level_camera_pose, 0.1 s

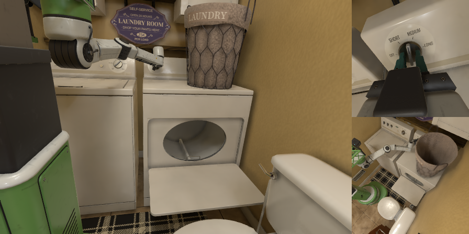R -161 49 1513, -16 41 90, 99 12 12, 28. Camera 1089, 2 31 95, 100 -5 0
R460512628484541590599512512028

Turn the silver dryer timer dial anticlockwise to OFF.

R460512628484541590599512512000
